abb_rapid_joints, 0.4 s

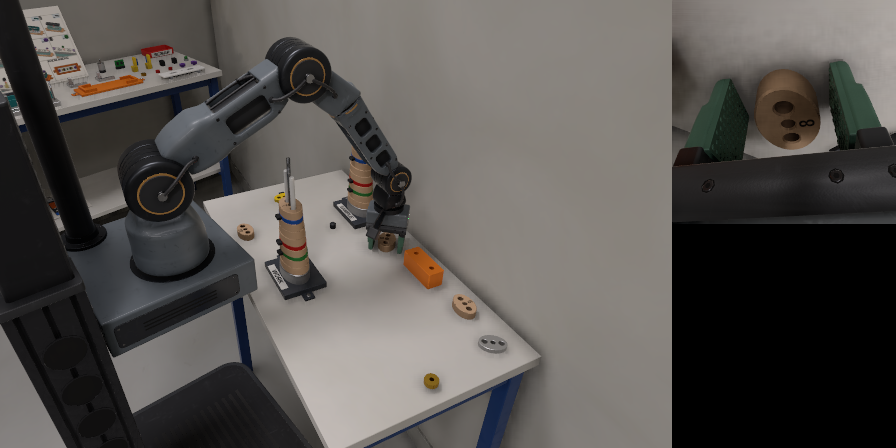R joints 12 54 93 0 33 -49, 538 -98 13, 0 0 -100, -62 79 0, 59. Torso joints 476. Base. Camera -155 -781 723, 51 65 -56, 79 -62 0
MoveAbsJ [11.5,54.1,92.9,-0.2,33.1,-49.5], vmax, fine, tool0;
g_MoveTo 59.4;
Set_torso [475.7];
Set_base [0.0,0.0,0.0];

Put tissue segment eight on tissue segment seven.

g_MoveTo 39.0;
